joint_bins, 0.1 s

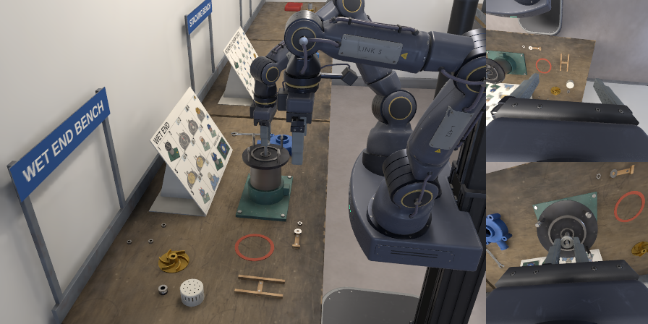R joints -11 31 15 98 -29 64 46, 442 -85 219, 0 0 -100, 9 100 0, 25. L joints 10 -9 10 89 -19 99 -3, 315 326 441, 0 0 -100, 0 100 0, 110. Torso joints 527. Base. Camera 269 1134 888, 17 -84 -52, -98 -18 -3

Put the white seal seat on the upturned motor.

128 131 127 130 126 123 129 51 128 128 128 128 128 128 128 255 128 128 128 128
